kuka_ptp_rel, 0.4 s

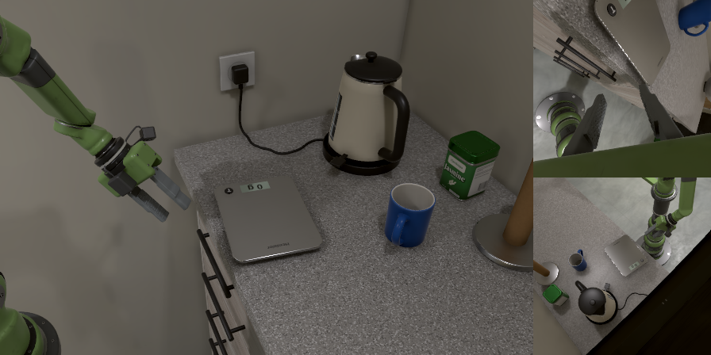R joints -55 24 126 -77 56 38, 315 177 212, 55 -35 -75, 59 -47 66, 54. Camera 190 -545 852, 31 72 -62, 92 -39 0

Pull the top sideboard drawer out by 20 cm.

PTP_REL {A1 -2.88, A2 6.09, A3 8.90, A4 -23.85, A5 -4.56, A6 20.74}
GRIP(36.4)
